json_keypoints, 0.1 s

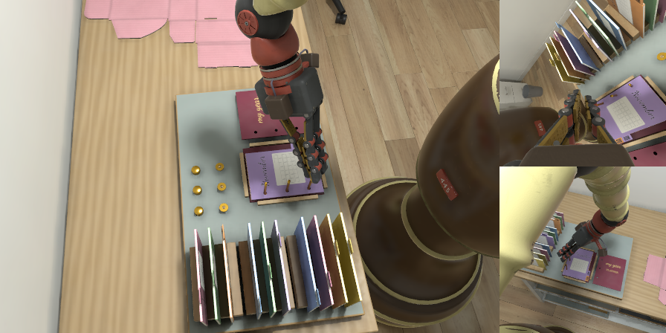R 464 -83 912, -17 58 -79, 65 -54 -54, 8. Base. Camera 670 167 1555, -14 -40 -91, -95 30 1
{"arm": {"points": [484.8, -152.4, 1007.8, 455.0, -75.1, 920.0, 473.2, -90.2, 905.0]}, "base": [0.0, 0.0, 0.000]}

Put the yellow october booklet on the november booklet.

{"arm": {"points": [485.7, -119.4, 1024.6, 453.8, -54.9, 927.5, 475.3, -69.6, 914.9]}, "base": [-0.1, 0.0, 0.000]}
